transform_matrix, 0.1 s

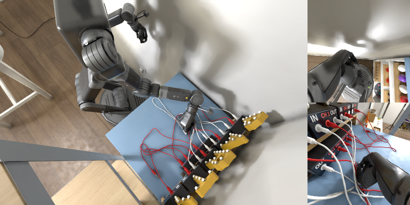R 368 -511 14, 22 -37 -90, -90 -44 -4, 0, tips 17 42 108, 19 52 109, 7 43 74, -10 41 66, -21 39 59. L 261 114 110, 3 -64 -77, -54 -66 53, 8, tips 18 -31 106, 18 -63 108, 7 -44 74, -10 -41 66, -21 -39 60. Base. Camera 77 -608 940, 13 33 -94, 96 -29 3
right matrix: 0.378 -0.899 0.221 0.368 -0.822 -0.435 -0.368 -0.511 0.427 -0.042 -0.903 0.014; gripper: 0.000; thumb: 0.017 0.042 0.108; index: 0.019 0.052 0.109; middle: 0.007 0.043 0.074; ring: -0.010 0.041 0.066; little: -0.021 0.039 0.059
left matrix: 0.841 -0.540 0.029 0.261 -0.400 -0.658 -0.638 0.114 0.363 0.525 -0.769 0.110; gripper: 0.008; thumb: 0.018 -0.031 0.106; index: 0.018 -0.063 0.108; middle: 0.007 -0.044 0.074; ring: -0.010 -0.041 0.066; little: -0.021 -0.039 0.060
base: 0.000 0.000 0.000

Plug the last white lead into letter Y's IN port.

right matrix: 0.357 -0.904 0.237 0.372 -0.832 -0.423 -0.359 -0.507 0.425 -0.069 -0.903 0.014; thumb: 0.023 0.069 0.085; index: 0.025 0.027 0.086; middle: 0.007 0.043 0.071; ring: -0.010 0.041 0.064; little: -0.021 0.039 0.056
left matrix: 0.841 -0.540 0.029 0.261 -0.400 -0.658 -0.638 0.114 0.364 0.526 -0.769 0.110; index: 0.018 -0.064 0.108; middle: 0.007 -0.043 0.074; ring: -0.010 -0.040 0.065
